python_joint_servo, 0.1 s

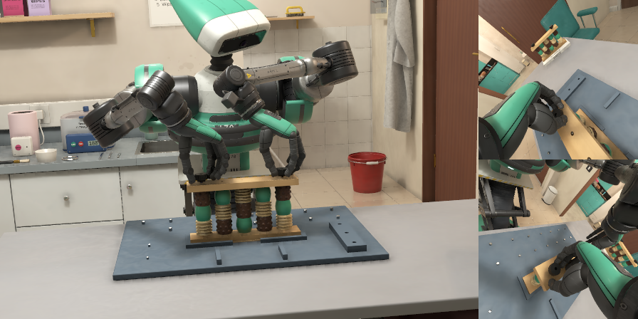R joints 93 20 -57 56 105 -108 -80, 564 -88 165, -1 0 -100, -55 84 1, 32, tips 15 23 125, 21 71 125, 4 70 125, -13 71 122, -28 73 109. L joints 120 13 -103 77 83 -113 130, 567 87 164, -1 2 -100, -27 -96 -2, 16, tips 17 -31 124, 21 -60 125, 4 -64 125, -13 -57 122, -28 -59 109. Torso joints 189. Base. Camera 1998 -120 490, -98 8 -20, 9 99 -5
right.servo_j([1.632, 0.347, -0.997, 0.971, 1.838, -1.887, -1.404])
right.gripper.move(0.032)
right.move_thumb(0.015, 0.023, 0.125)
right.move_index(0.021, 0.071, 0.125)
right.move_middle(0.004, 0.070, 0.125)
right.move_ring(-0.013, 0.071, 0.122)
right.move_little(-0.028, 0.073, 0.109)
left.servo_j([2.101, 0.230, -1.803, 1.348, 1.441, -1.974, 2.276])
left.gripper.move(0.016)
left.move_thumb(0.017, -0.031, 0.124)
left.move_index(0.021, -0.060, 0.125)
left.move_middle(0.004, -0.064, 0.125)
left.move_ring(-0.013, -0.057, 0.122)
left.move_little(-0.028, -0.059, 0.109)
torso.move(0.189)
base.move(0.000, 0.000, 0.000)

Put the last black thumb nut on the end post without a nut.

right.servo_j([1.631, 0.349, -0.997, 0.975, 1.838, -1.885, -1.400])
right.move_thumb(0.015, 0.023, 0.124)
right.move_index(0.021, 0.070, 0.125)
right.move_little(-0.028, 0.074, 0.109)
left.servo_j([2.100, 0.233, -1.802, 1.351, 1.445, -1.971, 2.272])
left.gripper.move(0.014)
left.move_thumb(0.015, -0.032, 0.124)
left.move_middle(0.004, -0.063, 0.125)
